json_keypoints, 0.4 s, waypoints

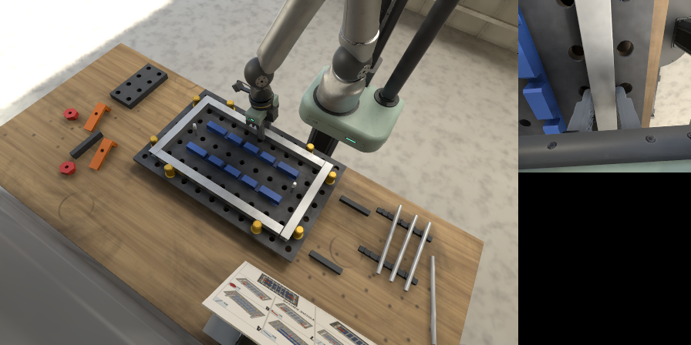R 319 -129 57, 1 18 -98, -100 2 0, 25. Base. Camera 838 110 807, -45 -21 -87, -52 85 7
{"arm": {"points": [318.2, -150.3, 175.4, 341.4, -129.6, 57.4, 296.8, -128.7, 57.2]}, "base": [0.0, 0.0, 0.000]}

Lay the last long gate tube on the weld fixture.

{"arm": {"points": [317.5, -150.2, 174.1, 345.7, -129.6, 56.1, 291.1, -128.5, 55.9]}, "base": [0.0, -0.2, 0.000]}
